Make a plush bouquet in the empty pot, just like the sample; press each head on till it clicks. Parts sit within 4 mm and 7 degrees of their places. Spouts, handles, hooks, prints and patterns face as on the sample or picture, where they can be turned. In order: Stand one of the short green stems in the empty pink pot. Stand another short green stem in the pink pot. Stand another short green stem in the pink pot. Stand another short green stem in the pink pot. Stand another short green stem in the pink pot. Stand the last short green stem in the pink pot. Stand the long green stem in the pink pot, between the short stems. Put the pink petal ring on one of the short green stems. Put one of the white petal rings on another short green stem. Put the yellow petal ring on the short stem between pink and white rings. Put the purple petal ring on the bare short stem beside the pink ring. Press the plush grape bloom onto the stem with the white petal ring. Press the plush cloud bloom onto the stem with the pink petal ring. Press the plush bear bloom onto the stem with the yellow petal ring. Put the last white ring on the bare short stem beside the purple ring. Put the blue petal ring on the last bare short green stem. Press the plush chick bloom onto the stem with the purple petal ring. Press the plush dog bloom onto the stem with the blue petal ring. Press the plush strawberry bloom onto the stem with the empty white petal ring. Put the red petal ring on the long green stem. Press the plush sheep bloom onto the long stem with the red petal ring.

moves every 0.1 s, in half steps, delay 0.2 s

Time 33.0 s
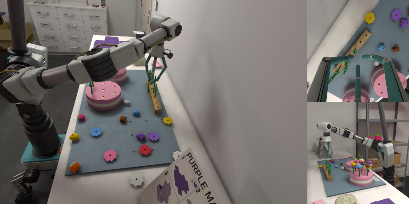C538 R511621457499600500406499465032t500477700i519512700m481511699e456569390

hold
hold
hold
hold
hold
R496512502
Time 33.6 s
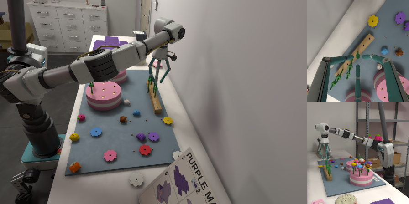C538 R513622457500600500406500465032t500477700i519512700m481511699e456569391

R496528502
R496544502
R499550502
R497544500
R497532500
R496518502
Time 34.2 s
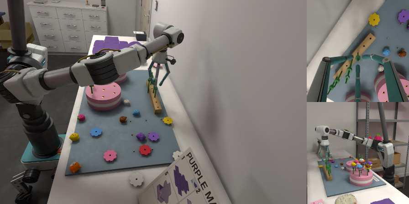C538 R513629457500600499406500465032t500477700i519512700m481511699e457573389

hold
hold
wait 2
Rt500506500i495497500m504498501
Rm509495501
Rt500506499m504498500
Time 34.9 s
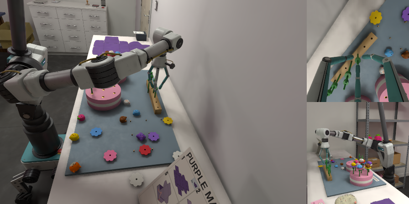C538 R513633457500600500406500465030t500479700i519511700m481511699e458574388

Rt500506500i495497500m505497500
Rt500504499i495497498m504497498
Rt500508497i489493496m511493496
Rt500514494i482489492m518489492
Rt500516494i481489491m520489491
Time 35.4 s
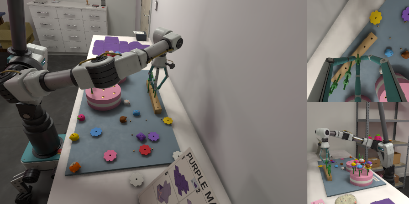C538 R513633457500600500406500465016t500486699i513508699m488507699e458574388

hold
Rt500514495i481488492
R497484500
R497462500
R488436498
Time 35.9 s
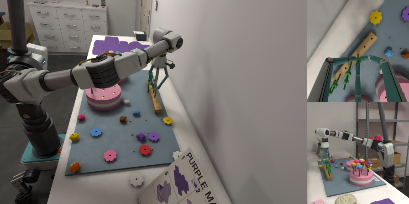C538 R513633457500600500406500465014t500487698i512507699m489506699e458574388

R471416494
R445416486
R413434473
R390456467
R377472462
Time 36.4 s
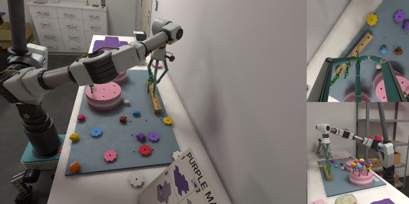C538 R508620456501600500406501465014t500487698i512507699m489506699e455567385

R373478463e475486413
R371480462500500503500e474490417
R373480463e471486425
R373480463e473492432
R373480463e471490438
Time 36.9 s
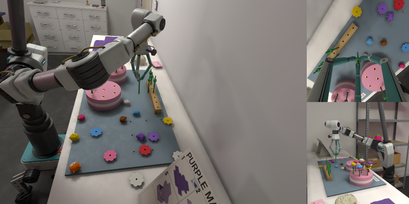C538 R480614447501600500406501465014t500487698i512507699m489506699e449563367

R373480463
R373482463
R373486463
R384494468
R408506474
